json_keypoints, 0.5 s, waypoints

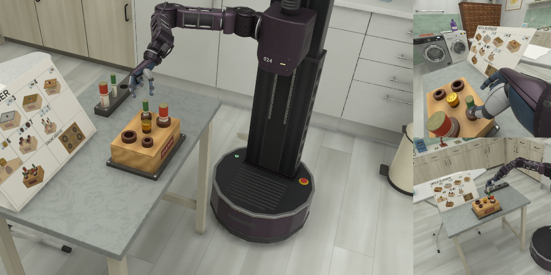R 590 -294 176, 48 47 -74, 68 -73 -3, 28, tips 13 10 105, 13 66 105, 5 36 56, -8 35 50, -18 34 45. Base. Camera 1599 446 996, -70 -34 -63, -47 88 5
{"arm": {"points": [533.0, -351.1, 265.0, 573.7, -276.8, 176.6, 606.4, -312.2, 175.1], "thumb": [13.2, 10.3, 104.5], "index": [12.6, 66.3, 105.4], "middle": [5.3, 35.9, 55.8], "ring": [-8.3, 35.0, 49.8], "little": [-18.2, 33.7, 44.8]}, "base": [0.0, 0.0, 0.000]}

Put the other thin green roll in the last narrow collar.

{"arm": {"points": [442.1, -454.8, 288.1, 501.1, -392.9, 200.6, 524.3, -434.3, 199.9], "thumb": [12.2, 11.6, 104.5], "index": [12.7, 67.5, 105.0], "middle": [5.3, 36.1, 61.9], "ring": [-8.3, 34.2, 54.2], "little": [-17.6, 32.9, 49.6]}}
